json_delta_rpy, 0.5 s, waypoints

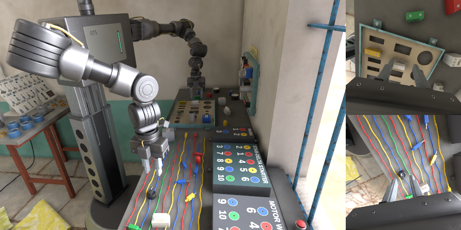R 520 -281 105, 0 0 -100, 99 14 0, 32. L 350 454 77, 0 0 -100, 92 39 0, 51. Base. Camera 872 -696 555, -48 77 -43, 87 49 -8

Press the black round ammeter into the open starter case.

{"right": {"position": {"x": -0.1, "y": 0.4, "z": 0.1}}, "left": {"position": {"x": 17.9, "y": 205.0, "z": 3.5}, "rotation": {"roll": 0.0, "pitch": -0.1, "yaw": 28.1}, "grip": 0.65}, "base": {"forward": 0.1, "left": 0.0, "turn_left": 0.0}}
